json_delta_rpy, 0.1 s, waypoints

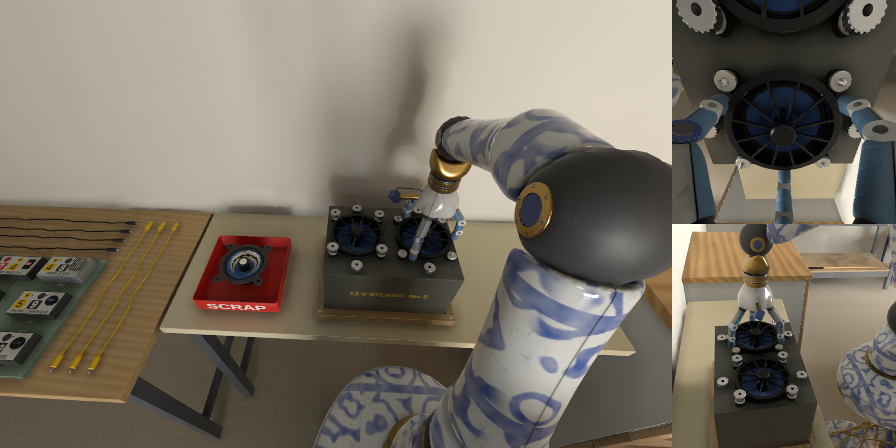R 482 -33 198, 1 0 -100, 87 -50 1, 126, tips 0 -73 146, 62 37 147, -58 34 147. Base. Camera 20 155 711, 69 4 -73, 5 -100 0

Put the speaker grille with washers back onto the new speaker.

{"arm": {"position": {"x": 0.0, "y": 0.0, "z": 2.0}, "rotation": {"roll": 0.0, "pitch": 0.0, "yaw": 0.5}, "grip": 0.90, "thumb": {"thumb_x": 0.0, "thumb_y": -0.9, "thumb_z": 0.0}, "index": {"index_x": 0.8, "index_y": 0.9, "index_z": 0.0}, "middle": {"middle_x": -0.2, "middle_y": 0.2, "middle_z": 0.2}}, "base": {"forward": -0.1, "left": 0.0, "turn_left": 0.0}}
